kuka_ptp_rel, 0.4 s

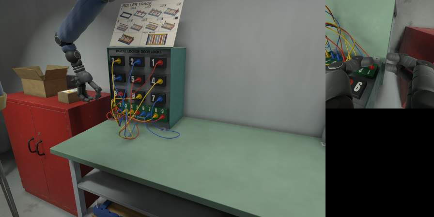R joints 96 -14 -119 74 -77 3 86, 765 214 163, 16 -26 -95, -1 97 -26, 29, tips 0 -27 158, 15 25 160, -15 25 160. Torso joints 854. Base. Camera -41 -608 464, 86 40 -31, 42 -91 1

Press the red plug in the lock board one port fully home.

PTP_REL {A1 6.09, A2 8.45, A3 4.43, A4 21.76, A5 4.78, A6 -0.49, A7 12.72}
GRIP(40.0)
